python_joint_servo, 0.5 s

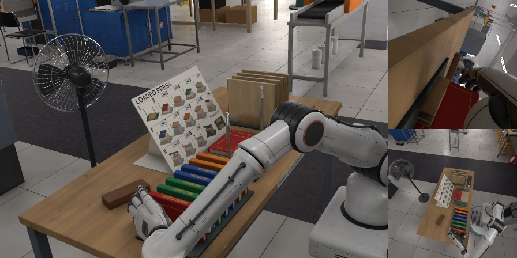R joints -65 52 71 -111 129 3, 481 375 66, 3 -95 -30, 100 3 0, 136, tips 21 -43 157, 30 175 158, 6 175 159, -18 176 153, -42 171 126. Torso joints 425. Base. Camera -136 1120 762, 53 -74 -41, -83 -56 -8
arm.servo_j([-1.139, 0.899, 1.236, -1.937, 2.256, 0.048])
arm.gripper.move(0.136)
arm.move_thumb(0.021, -0.043, 0.157)
arm.move_index(0.030, 0.175, 0.158)
arm.move_middle(0.006, 0.175, 0.159)
arm.move_ring(-0.018, 0.176, 0.153)
arm.move_little(-0.042, 0.171, 0.126)
torso.move(0.425)
base.move(0.000, 0.000, 0.000)

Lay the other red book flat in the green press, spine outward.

arm.move_thumb(0.022, -0.030, 0.167)
arm.move_index(0.030, 0.160, 0.168)
arm.move_middle(0.006, 0.164, 0.167)
arm.move_ring(-0.018, 0.164, 0.163)
arm.move_little(-0.040, 0.159, 0.138)
